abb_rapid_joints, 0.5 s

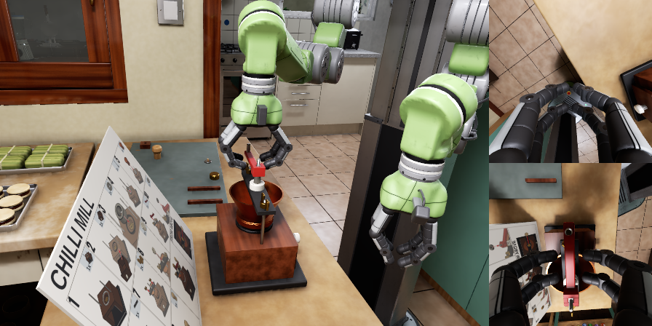R joints -29 25 61 27 119 149 -7, 551 65 196, 0 -1 -100, -91 42 0, 32, tips 18 -24 131, 18 24 131, -18 24 130, -18 -24 130. L joints 20 -25 79 62 112 158 -143, 435 329 116, 0 0 -100, 59 -81 0, 4, tips 18 10 147, 18 -10 147, -18 -10 147, -18 10 147. Torso joints 742. Base. Camera 935 569 490, -53 -74 -42, -82 57 5
T_ROB_R: MoveAbsJ [-29.3,25.4,60.9,26.8,118.6,149.1,-6.9], vmax, fine, tool0;
T_ROB_R: g_MoveTo 32.5;
T_ROB_R: Set_thumb [18.4,-24.4,131.0];
T_ROB_R: Set_index [18.4,24.1,130.6];
T_ROB_R: Set_middle [-18.4,24.4,130.2];
T_ROB_R: Set_ring [-18.4,-24.3,130.1];
T_ROB_L: MoveAbsJ [20.3,-24.7,78.9,62.1,111.6,157.7,-142.7], vmax, fine, tool0;
T_ROB_L: g_MoveTo 4.1;
T_ROB_L: Set_thumb [18.4,10.3,146.9];
T_ROB_L: Set_index [18.4,-9.8,146.6];
T_ROB_L: Set_middle [-18.4,-9.8,146.6];
T_ROB_L: Set_ring [-18.4,10.1,146.8];
Set_torso [741.8];
Set_base [0.0,0.0,0.0];

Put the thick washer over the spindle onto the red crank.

T_ROB_R: MoveAbsJ [-22.6,9.1,84.6,22.2,112.7,156.0,-19.6], vmax, fine, tool0;
T_ROB_R: g_MoveTo 32.4;
T_ROB_R: Set_thumb [18.4,-24.3,131.0];
T_ROB_R: Set_index [18.4,23.9,130.8];
T_ROB_R: Set_middle [-18.4,24.5,130.1];
T_ROB_R: Set_ring [-18.4,-24.4,130.1];
T_ROB_L: MoveAbsJ [20.3,-24.7,78.6,62.4,111.7,157.6,-142.5], vmax, fine, tool0;
T_ROB_L: g_MoveTo 3.6;
T_ROB_L: Set_thumb [18.4,10.1,146.4];
T_ROB_L: Set_index [18.4,-9.6,147.0];
T_ROB_L: Set_middle [-18.4,-9.6,147.0];
T_ROB_L: Set_ring [-18.4,10.4,147.0];
Set_torso [743.1];
